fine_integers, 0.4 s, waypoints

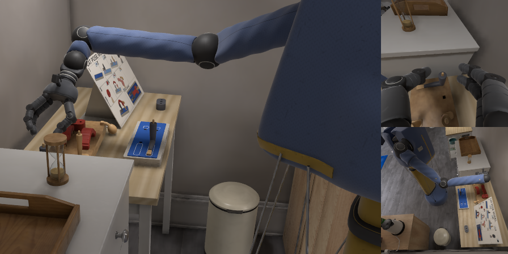R 848 215 172, -28 75 -59, 94 35 1, 62, tips 0 -43 177, 15 41 178, -15 41 178. Base. Camera -240 1052 801, 50 -76 -41, -82 -57 6
84777,21549,17225,-12984,-18858,-6625,6177,0,-4293,17667,1517,4139,17802,-1517,4129,17792,0,0,0

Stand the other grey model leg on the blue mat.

85010,21760,16481,-12572,-19209,-6224,6149,0,-4297,17664,1517,4138,17796,-1517,4128,17786,2,9,1
